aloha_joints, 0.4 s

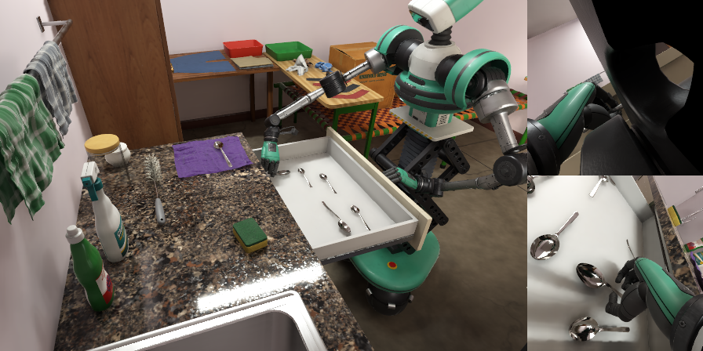R joints 62 16 -62 36 96 -52 -84, 637 -109 14, 20 -1 -98, 20 98 3, 11, tips 17 29 106, 17 66 108, 6 44 74, -10 40 66, -21 39 60. L joints 10 56 -92 106 -110 -77 135, 255 110 30, 81 -36 -46, -42 19 -89, 0, tips 17 -45 123, 20 -55 125, 4 -41 120, -13 -47 121, -25 -51 109. Torso joints 292. Base. Camera 1035 1001 826, -26 -78 -57, -95 32 -1
[0.173, 0.980, -1.610, 1.859, -1.917, -1.347, 2.353, 0.00, 0.017, -0.045, 0.123, 0.020, -0.055, 0.125, 0.004, -0.041, 0.120, -0.013, -0.047, 0.121, -0.025, -0.051, 0.109, 1.090, 0.279, -1.083, 0.620, 1.668, -0.912, -1.463, 0.11, 0.017, 0.029, 0.106, 0.017, 0.066, 0.108, 0.006, 0.044, 0.074, -0.010, 0.040, 0.066, -0.021, 0.039, 0.060, 0.292, 0.000, 0.000, 0.000]

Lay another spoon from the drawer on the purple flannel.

[0.170, 0.987, -1.612, 1.869, -1.919, -1.345, 2.346, 0.00, 0.017, -0.076, 0.105, 0.019, -0.032, 0.113, 0.005, -0.037, 0.118, -0.013, -0.047, 0.121, -0.028, -0.052, 0.109, 1.085, 0.262, -1.075, 0.587, 1.672, -0.906, -1.490, 0.12, 0.018, 0.029, 0.107, 0.017, 0.066, 0.108, 0.006, 0.044, 0.075, -0.010, 0.041, 0.066, -0.021, 0.039, 0.059, 0.292, 0.000, 0.000, 0.000]
